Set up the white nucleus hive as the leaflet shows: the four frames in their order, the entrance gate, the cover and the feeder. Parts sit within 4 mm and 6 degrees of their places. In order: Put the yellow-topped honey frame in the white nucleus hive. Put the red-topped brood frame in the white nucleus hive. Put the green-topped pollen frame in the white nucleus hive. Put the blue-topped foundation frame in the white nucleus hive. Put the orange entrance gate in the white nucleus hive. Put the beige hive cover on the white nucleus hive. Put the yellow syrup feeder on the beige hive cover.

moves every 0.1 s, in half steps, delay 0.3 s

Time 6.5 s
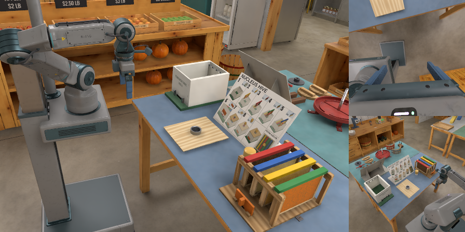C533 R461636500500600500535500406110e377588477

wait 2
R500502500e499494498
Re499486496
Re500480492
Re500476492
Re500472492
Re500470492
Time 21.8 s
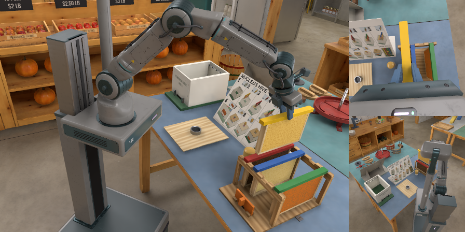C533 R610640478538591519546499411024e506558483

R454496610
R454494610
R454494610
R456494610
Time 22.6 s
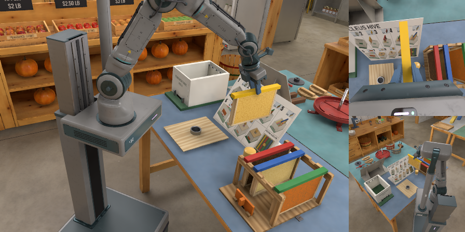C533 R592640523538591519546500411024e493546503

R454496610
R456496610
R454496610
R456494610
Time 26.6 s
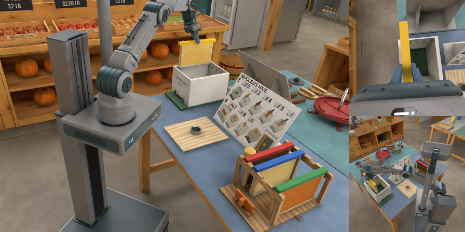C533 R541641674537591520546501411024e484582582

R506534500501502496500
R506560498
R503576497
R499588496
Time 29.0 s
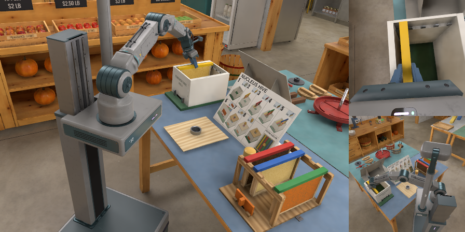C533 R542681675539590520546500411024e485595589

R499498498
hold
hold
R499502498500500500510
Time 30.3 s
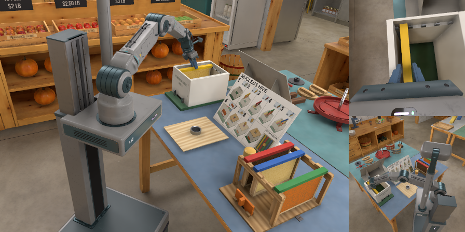C533 R542680675539590520546500411030e485596589

R533490396
R536498391
R535500389
R535500389
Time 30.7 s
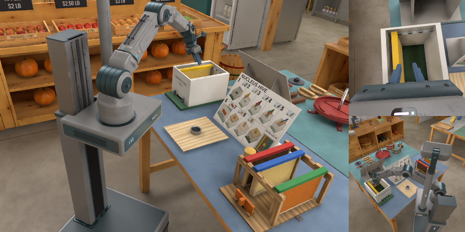C533 R546670662539590520546500411030e485582581

R535502389
R536502391
R536502391
R536502391
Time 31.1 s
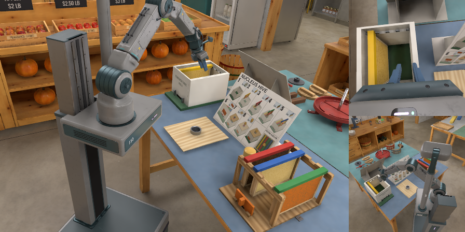C533 R553670640539590520546500411030e488569570

R535502389
R535502389
R534500391
R536502391
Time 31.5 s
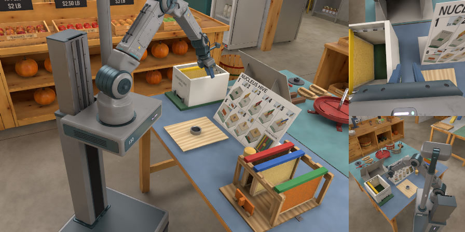C533 R561670618539590520546500411030e492562558

R537502388
R537502388
R535502389
R534502391
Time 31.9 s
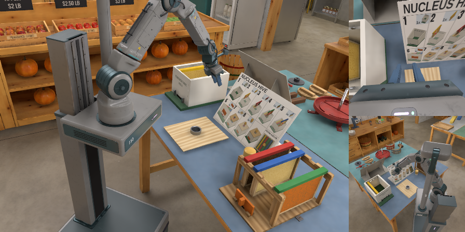C533 R568671596539590520546500411030e497557546

R536502391
R535500389
R535502389
R535502389501500502500
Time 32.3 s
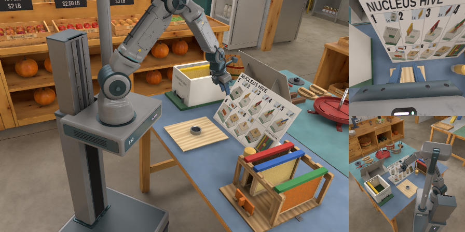C533 R575671573539590520546500411030e502554531

R536502391
R537502388
R536502391
R536502391
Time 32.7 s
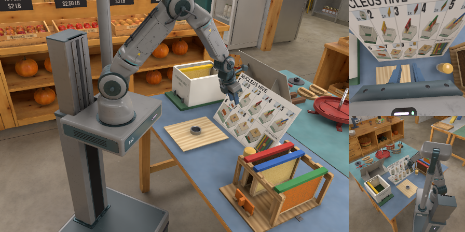C533 R583672551538590520546500411030e507555514

R536502391
R535502389
R535502389
R535502389
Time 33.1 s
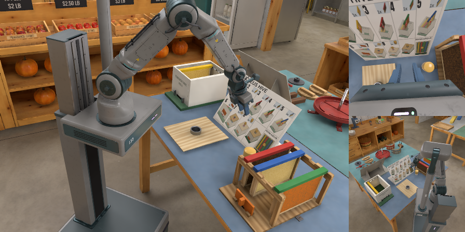C533 R590672529538590520546500411030e509557495

R534502391
R534502391
R534502393
R533502396
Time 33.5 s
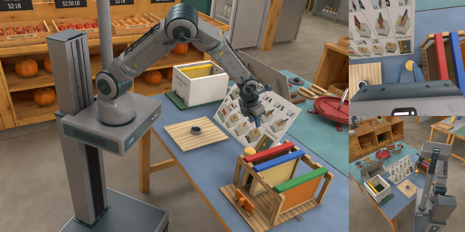C533 R597673506538591520546500411030e510563479

R528502414
R519502438
R512500465
hold
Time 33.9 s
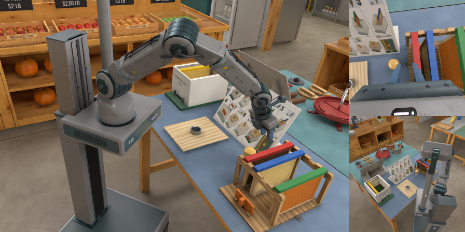C533 R604673485537591519546500411030e510570465

R501500498
R500500500
hold
hold
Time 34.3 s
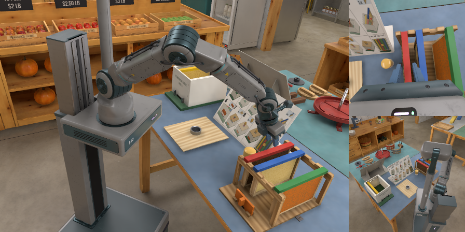C533 R607673479538591519546500411030e510574460

R500500500500498500500
hold
R499500498500500500500
hold
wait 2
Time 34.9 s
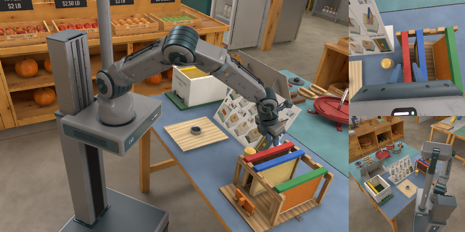C533 R607673479537591520546500411030e510574460

hold
R501502502
hold
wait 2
R501522502500500500512
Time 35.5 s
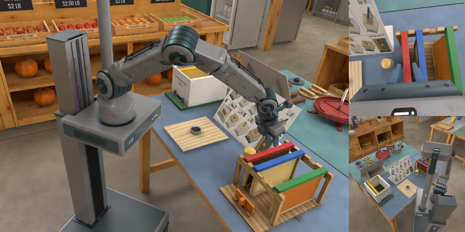C533 R607673479538591519546500411030e510574460

R504544505
R504558505
R503556503
R501548502
R501538502
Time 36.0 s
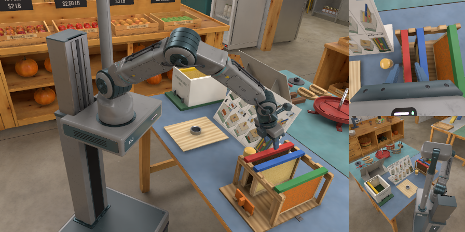C533 R607678479537591520546500411042e511577460

R500520500
R498508499
hold
hold
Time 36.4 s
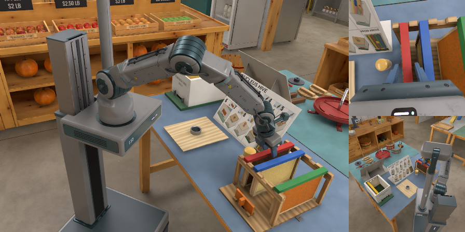C533 R608687480537591520546500411042e515582460

hold
R500500500500500500460
R500500500500500500460
R500500500500500500465
hold
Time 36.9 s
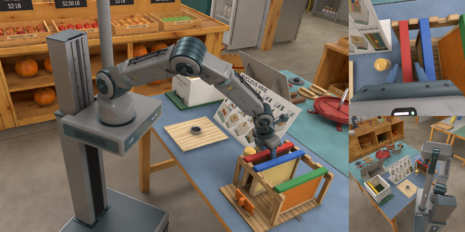C533 R607689480538591520546500411042e515582459

R500488500
R500468500
R500438500
R500412500e469460501
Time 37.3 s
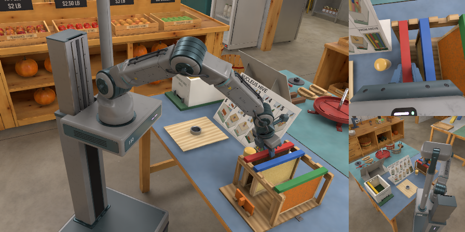C533 R607688480538591520546500411024e515582459

R500392500
R500384500
R499380504
R497380511
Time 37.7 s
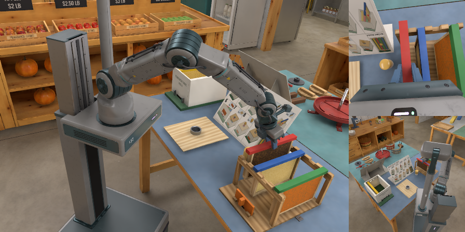C533 R607675480537591519546500411024e512577460

R490390528
R481404554
R471430582
R464458603
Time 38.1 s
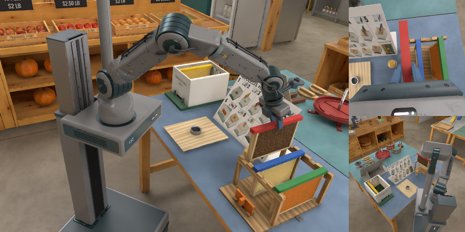C533 R607651481537591519546500411024e504567463

R460480610
R459492613
R459496611
R459498611
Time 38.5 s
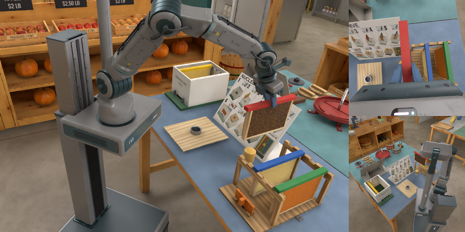C533 R601639498538591519546500411024e498556472

R459498611
R459498611
R459498613
R459498613
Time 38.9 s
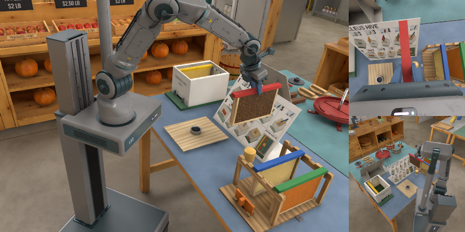C533 R592639521538591519546500411024e494549484

R459498613
R459496611
R459496611
R459496613
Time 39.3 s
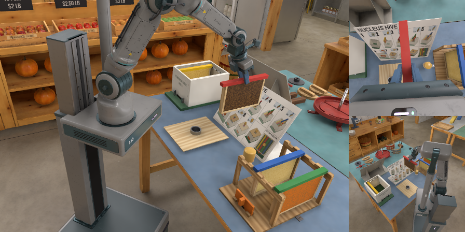C533 R584638543538590519546500411024e491546496

R459498613e506502546
R459498613e508506548
R460498610
R461498612
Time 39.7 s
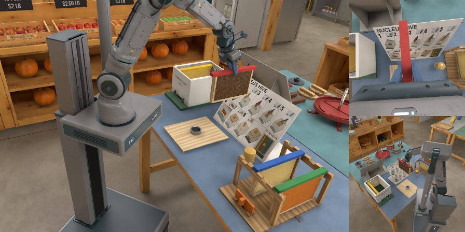C533 R575638566538591520546500411024e490544507

R461498612
R464500614
R464500614
R466500615
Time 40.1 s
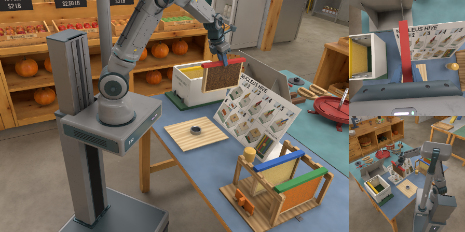C533 R567638589538590520546500411024e492545517

R466500615500500500500
R468500614
R470502614
R470502616
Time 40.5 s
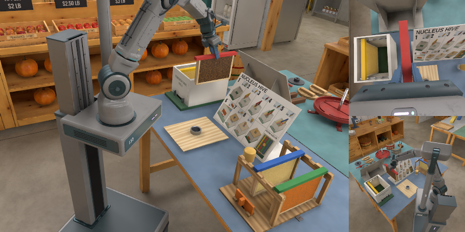C533 R560638612538591520546500411024e494549530

R472504615
R473504617
R474504614
R477502609
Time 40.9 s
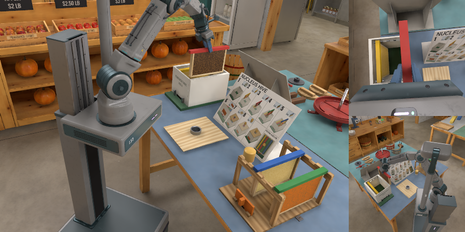C533 R554639635537591519546500411024e497557545

R482502591
R487502567
R493500538
R496498516
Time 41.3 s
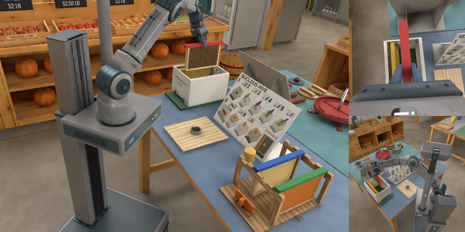C533 R549640658537591519546500411024e498570563

R499498504
hold
hold
hold
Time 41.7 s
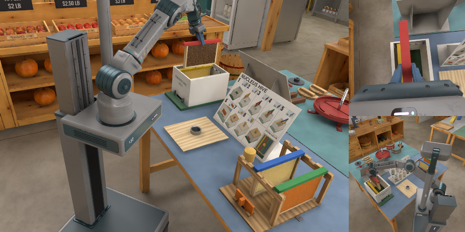C533 R548640665538591520546500411024e497577571

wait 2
R498522501
R497548503502500499500
R497580503e514520506
R496598501
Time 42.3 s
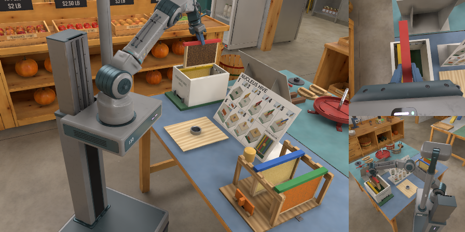C533 R548640665538590520546500411024e497577571

R499610498
R498610499
R499598498
R499580498
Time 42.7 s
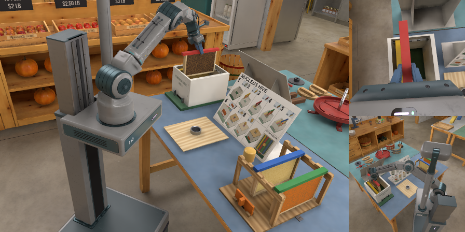C533 R547657666538590521546501411024e499581572

R499556498
R499538498
R502528499
R501528498
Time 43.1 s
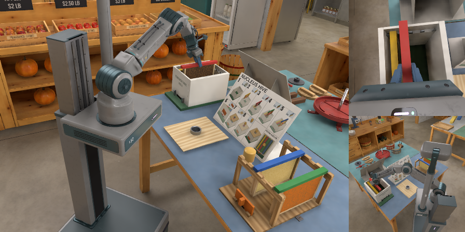C533 R547676666538590521546501411024e500588576

R499528498
R498524499
R498514501
hold
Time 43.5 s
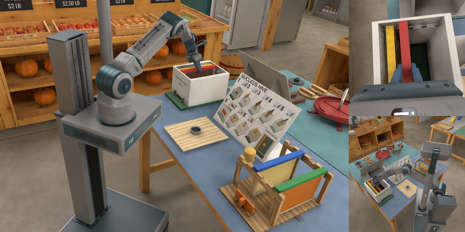C533 R547683666538590521546501411024e501592578

hold
R500502500500500500510
R500502500500500500506
hold
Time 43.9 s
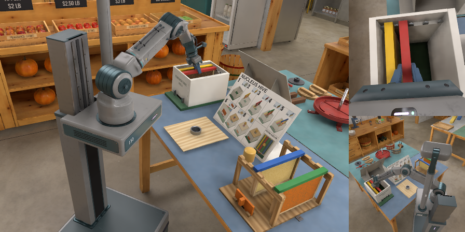C533 R547685666538590521546501411024e501593579

hold
R499494498
R499476498
R501452496
